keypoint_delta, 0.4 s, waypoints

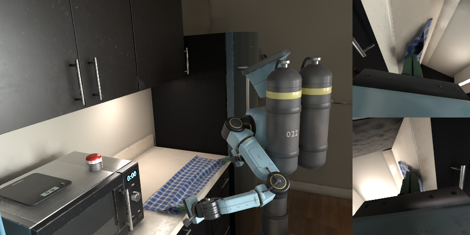R 254 751 1664, -78 37 51, 31 93 -20, 2. L -31 751 1144, -62 39 68, -28 -92 28, 2. Camera 1678, -2 26 97, 100 7 0

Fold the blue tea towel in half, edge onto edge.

R506500496501504499499496501 L504497498501506499499498501
